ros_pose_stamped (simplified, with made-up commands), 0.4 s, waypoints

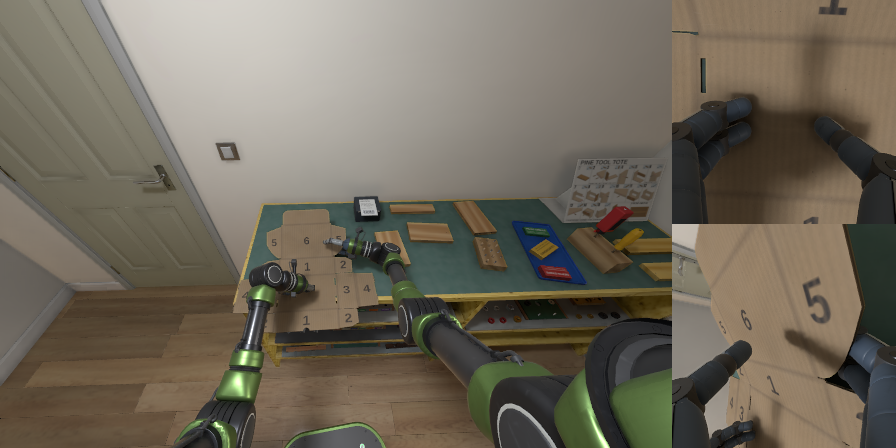R 743 -91 77, 57 67 -48, 10 -63 -77, 55, tips 0 -36 145, 12 35 146, -12 36 146. L 593 60 22, 35 0 -94, -13 -99 -5, 53, tips 0 35 145, 12 -35 146, -12 -35 146. Base. Camera 110 -14 840, 70 -10 -71, -15 -99 0
right_pose: {position: {x: 0.7430, y: -0.0914, z: 0.0767}, orientation: {x: -0.855, y: 0.087, z: -0.289, w: 0.422}}
right_gripper: {position: 0.0548}
right_thumb: {thumb_x: 0.0000, thumb_y: -0.0362, thumb_z: 0.1452}
right_index: {index_x: 0.0115, index_y: 0.0355, index_z: 0.1464}
right_middle: {middle_x: -0.0115, middle_y: 0.0358, middle_z: 0.1465}
left_pose: {position: {x: 0.5930, y: 0.0603, z: 0.0220}, orientation: {x: -0.982, y: 0.067, z: -0.177, w: 0.014}}
left_gripper: {position: 0.0528}
left_thumb: {thumb_x: 0.0000, thumb_y: 0.0348, thumb_z: 0.1453}
left_index: {index_x: 0.0115, index_y: -0.0349, index_z: 0.1462}
left_middle: {middle_x: -0.0115, middle_y: -0.0354, middle_z: 0.1463}
base: {forward: 0.0000, left: 0.0000, turn_left: 0.000}

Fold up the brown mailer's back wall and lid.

right_pose: {position: {x: 0.7111, y: -0.0811, z: 0.0802}, orientation: {x: -0.845, y: -0.071, z: -0.356, w: 0.393}}
right_gripper: {position: 0.0509}
right_thumb: {thumb_x: 0.0000, thumb_y: -0.0365, thumb_z: 0.1452}
right_index: {index_x: 0.0115, index_y: 0.0344, index_z: 0.1464}
right_middle: {middle_x: -0.0115, middle_y: 0.0282, middle_z: 0.1455}
left_pose: {position: {x: 0.5930, y: 0.0614, z: 0.0078}, orientation: {x: -0.982, y: 0.066, z: -0.176, w: 0.016}}
left_gripper: {position: 0.0579}
left_thumb: {thumb_x: 0.0000, thumb_y: 0.0392, thumb_z: 0.1469}
left_index: {index_x: 0.0115, index_y: -0.0352, index_z: 0.1463}
left_middle: {middle_x: -0.0115, middle_y: -0.0352, middle_z: 0.1489}
base: {forward: -0.0003, left: 0.0001, turn_left: 0.000}
